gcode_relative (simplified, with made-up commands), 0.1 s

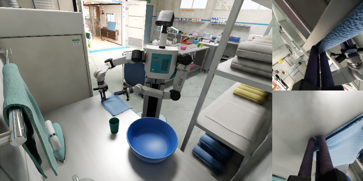R 366 -518 866, 15 15 -98, -95 30 -10, 18. L 258 -431 868, 10 -95 -31, 89 -5 45, 10. Camera 1373 -169 1591, -86 -4 -51, -8 100 6

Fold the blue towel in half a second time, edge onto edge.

T1 G91 G1 X3.2 Y2.5 Z5.9 A-0.3 B0.3 C0.0 S9.8
T2 G91 G1 X3.2 Y3.2 Z6.4 A-0.4 B3.3 C1.3 S0.0
